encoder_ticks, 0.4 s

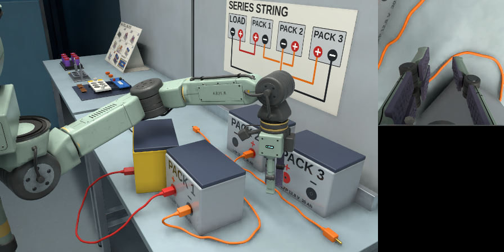R joints -26 102 78 83 -100 -99 -12, 776 -174 103, 5 -6 -100, -74 -68 0, 30. Torso joints 617. Base. Camera 323 -730 577, 34 84 -42, 92 -38 0
1753,3212,2936,2989,909,923,1914,30,617,0,0,2048

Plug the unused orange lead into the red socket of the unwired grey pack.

1970,3201,2955,2693,957,904,2317,30,617,0,0,2048
